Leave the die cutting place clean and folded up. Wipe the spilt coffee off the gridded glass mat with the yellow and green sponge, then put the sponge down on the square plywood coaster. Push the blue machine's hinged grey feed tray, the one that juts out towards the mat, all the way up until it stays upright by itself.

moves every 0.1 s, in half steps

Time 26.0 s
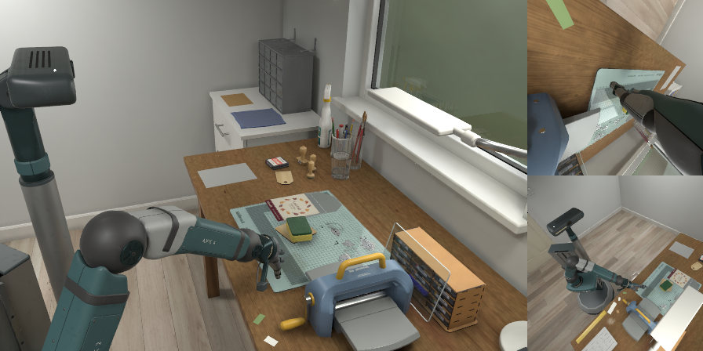C528 R521684481591536520463550578030t563599576i526638602m504651605e437601392

Rt493505498i501502498m500495505
Rt495495508i502495505m500462521
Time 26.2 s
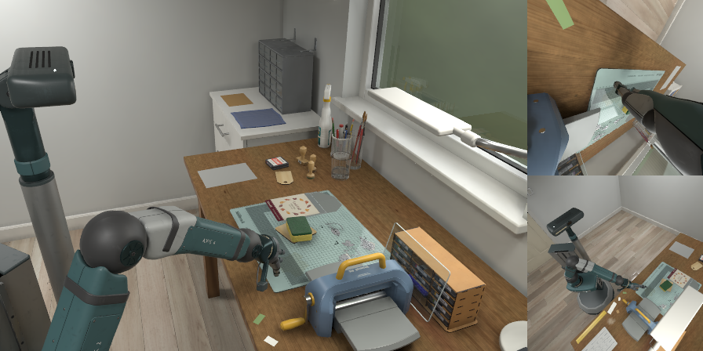C528 R521684481591536520463550578028t561600576i527640600m504647609e437601392

Rt489488515i502481516m501410509
Rt480482516i502476518m501399464
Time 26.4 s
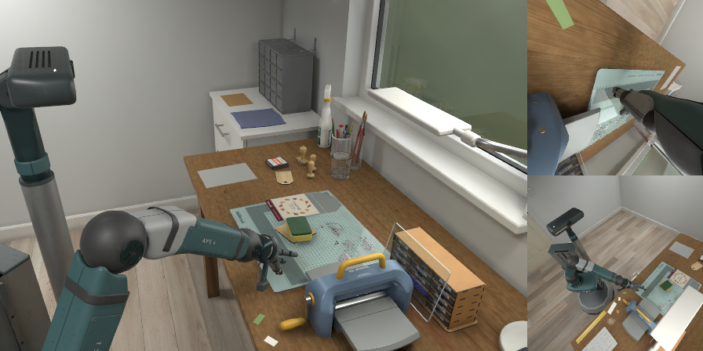C528 R521684481591536520463550578000t553593587i528629611m505583625e437601392

Rt479485510m501433438
Rt484490505
